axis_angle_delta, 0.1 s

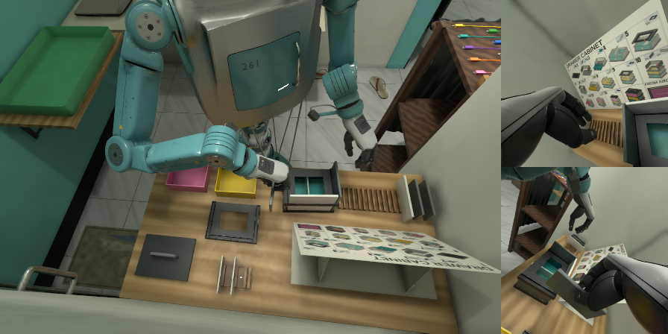R 374 -98 242, -1 5 -100, 55 84 4, 2, tips 15 38 124, 20 55 126, 4 55 125. L 390 152 227, 8 7 -99, -96 -25 -9, 16, tips 15 -31 124, 21 -62 125, 4 -62 125. Base. Camera 635 -239 878, -46 14 -88, 40 91 -6

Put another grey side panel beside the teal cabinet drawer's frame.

right position: -2.4 2.8 -3.5; rotation: -0.29 0.34 0.89 3.4; gripper: 0.0; thumb: 0.2 1.4 -0.5; index: 0.0 -1.2 -0.5; middle: 0.1 -0.6 -0.3
left position: 0.0 0.0 0.0; gripper: 1.6; thumb: 0.0 0.0 0.0; index: 0.0 0.0 -0.1; middle: 0.0 0.0 0.0
base: 0.0 0.0 0.0
